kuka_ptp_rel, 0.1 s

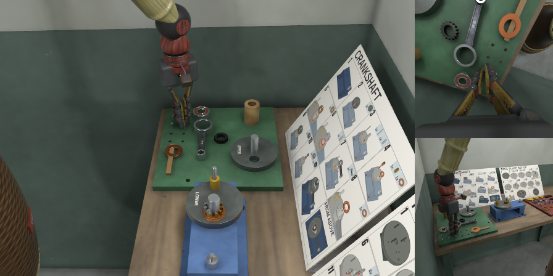R joints -19 31 33 81 -1 35 -72, 612 198 39, 1 -1 -100, -100 -3 -1, 5. Torso joints 302. Camera 418 -713 743, 21 74 -64, 95 -31 -4

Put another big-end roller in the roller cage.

PTP_REL {A1 -0.01, A2 -0.46, A3 -0.15, A4 0.23, A5 0.01, A6 0.38, A7 0.00}
GRIP(0.0)
